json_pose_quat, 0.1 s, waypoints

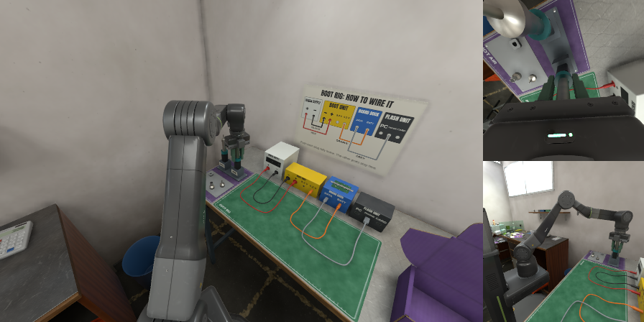R 502 -469 111, 0 0 -100, -12 -99 0, 34. Base. Head -36 34. Camera -97 -54 587, 67 -49 -56, -59 -81 0
{"arm": {"position": [0.502, -0.469, 0.111], "rotation": [0.002, -0.998, 0.058, 0.001], "gripper": 0.034}, "base": [0.000, 0.000, 0.000], "head": [-0.633, 0.596]}

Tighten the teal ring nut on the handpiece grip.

{"arm": {"position": [0.502, -0.470, 0.111], "rotation": [0.003, -0.998, 0.063, 0.001], "gripper": 0.055}, "head": [-0.624, 0.593]}
